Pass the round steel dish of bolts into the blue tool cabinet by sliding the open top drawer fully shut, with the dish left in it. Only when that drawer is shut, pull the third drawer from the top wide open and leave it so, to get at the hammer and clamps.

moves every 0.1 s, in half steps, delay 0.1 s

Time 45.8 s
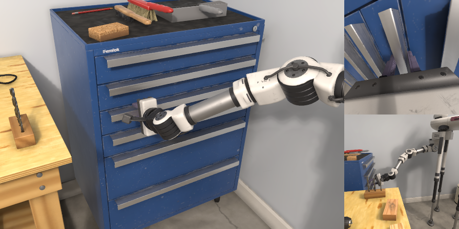C531 R476637496454529584486404525031e579576427

R522502464
R533502442
R544502421e529452529
R550502411e522448523
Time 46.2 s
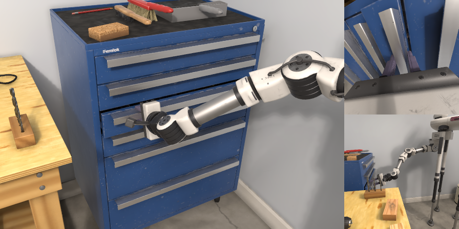C531 R480637489454528584486404524031e583572430

R554502403e519454518
R554502399e515464514
R554502399e514474511
R554502399
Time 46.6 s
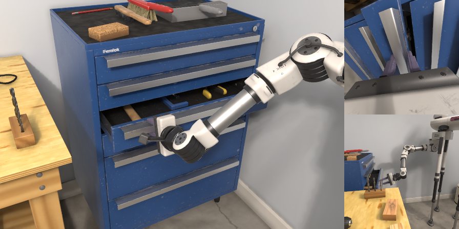C531 R491637470454528584486404524031e587564434

R554502399e503484503
R555502397
R555502397
R555502395
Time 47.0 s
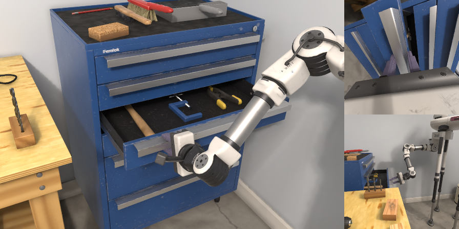C531 R503637449454528584486404524030e587561435

R553502397e482498488
R552502399e459478471
R546502410
R539502423
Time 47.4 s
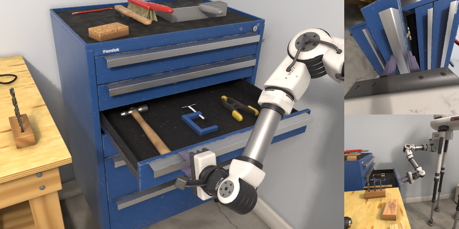C531 R515637428455528585486404524030e582560431

R526502446
R516502465494498499520
R506502481
hold
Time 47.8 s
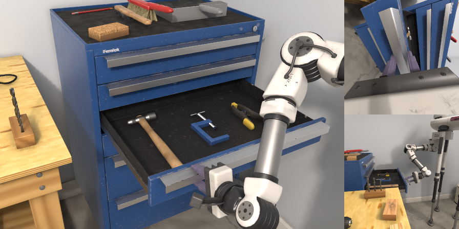C531 R521637416455528585486404525030e579562428

hold
hold
R500500500
hold
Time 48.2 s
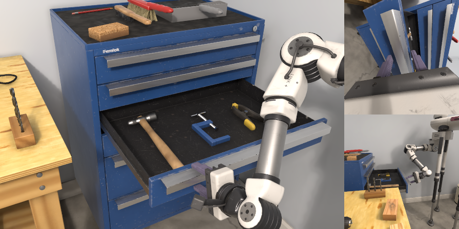C531 R521638415454530584486405526050e579562428

hold
R507500487498498498500
R514498474495498495500
R524488454489500494500
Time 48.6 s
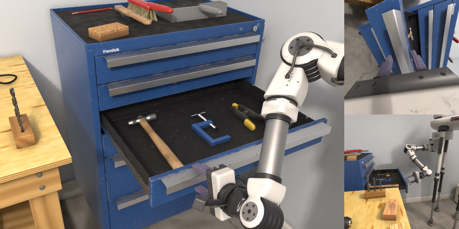C531 R522638413454531583484405527050e579562428

R533474440483500492500
R534456438484500490500
R530446447486500491500
R520454463489500494500e463382455
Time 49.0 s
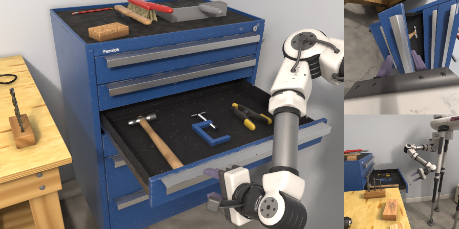C531 R529631401456543579479410538050e579561429

R513470478493500496500e446348427
R504480489
R503496497498502498500
hold
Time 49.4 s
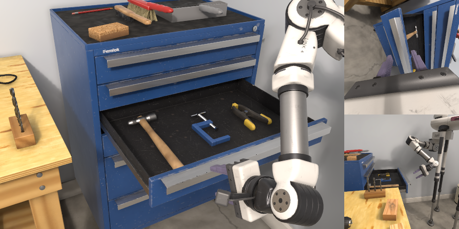C531 R531625397457548577477412542050e573540420

hold
hold
hold
hold
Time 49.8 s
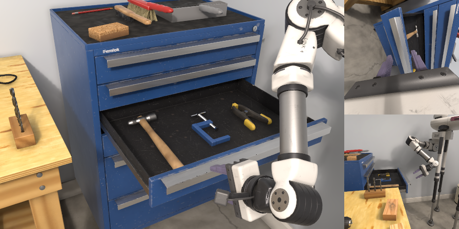C531 R531625397457548577476412542050e573540420

hold
hold
hold
hold
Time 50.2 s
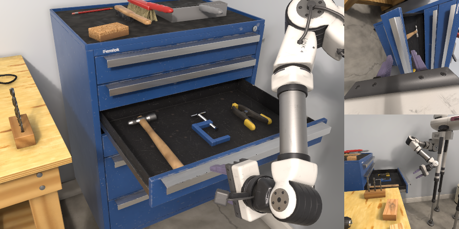C531 R531625397457548577476412542050e573540420

hold
hold
hold
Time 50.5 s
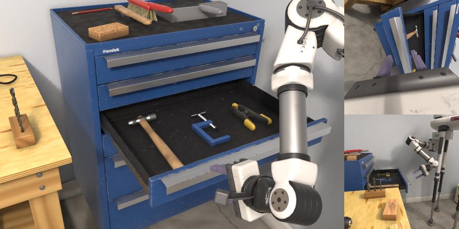C531 R531625397457548577476412542050e573540420

hold
hold
hold
hold
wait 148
done
